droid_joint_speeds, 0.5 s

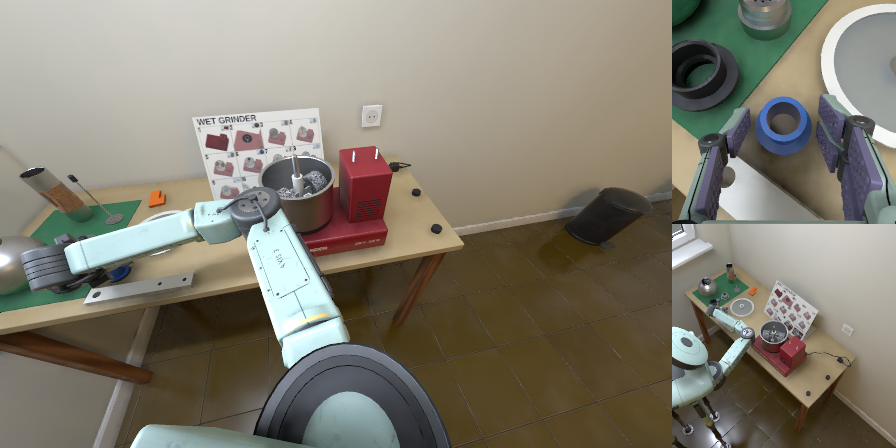R joints -28 89 -94 91 -131 71 73, 476 665 819, 39 54 -75, 81 -58 0, 62. Torso joints 616. Base. Head 8 47. Camera 235 11 1345, 68 9 -73, 14 -99 0

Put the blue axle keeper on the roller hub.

[0.00, 0.00, 0.00, 0.00, 0.00, 0.00, 0.00, 0.77, 0.000, 0.000, 0.000, 0.000, 0.00, 0.00]
